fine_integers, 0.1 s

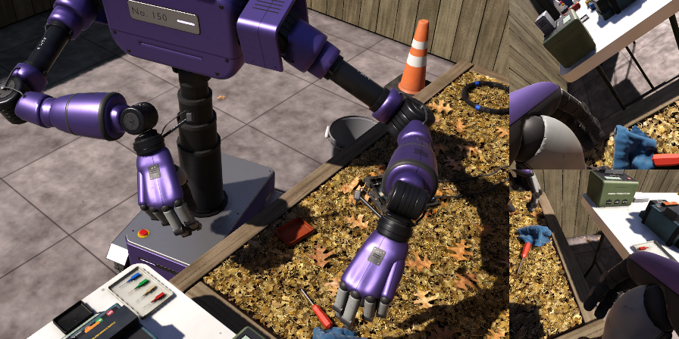R 523 292 759, -31 23 -92, 85 50 -16, 49, tips 26 44 218, 41 120 219, 11 120 219, -17 70 116, -37 69 104. L 595 846 711, -1 -1 -100, -99 16 1, 44, tips 26 -47 217, 42 -117 219, 11 -117 219, -17 -71 115, -37 -69 104. Camera 1665 1085 2066, -69 -35 -63, -45 89 0
52344,29210,75900,-13977,-23657,-562,4913,2614,4428,21763,4132,11955,21900,1104,11966,21879,-1737,7017,11558,-3703,6864,10443,59459,84551,71131,20292,-23809,-5,4409,2612,-4670,21740,4186,-11659,21884,1066,-11740,21905,-1716,-7050,11522,-3747,-6871,10416

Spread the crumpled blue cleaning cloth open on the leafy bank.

51125,31574,75164,-13324,-23586,-779,4968,2658,4451,21755,4139,11979,21906,1108,11989,21887,-1748,7012,11568,-3716,6820,10476,60544,86802,70829,20335,-23967,48,4423,2579,-4642,21765,4190,-11665,21882,1062,-11747,21901,-1719,-7051,11531,-3709,-6874,10428
